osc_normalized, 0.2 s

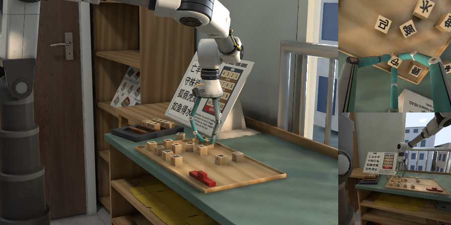R 579 -169 810, 0 0 -100, 14 99 -1, 24, tips 0 -16 199, 17 8 199, -18 9 199. Base. Camera -399 -1488 1267, 52 83 -22, 85 -53 0

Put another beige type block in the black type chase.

[0.001, -0.002, 0.064, 0.000, 0.000, 0.000, 0.89, 0.000, 0.000, 0.000, -0.002, 0.006, 0.003, 0.000, 0.000, 0.000, 0.000, 0.000, 0.000]
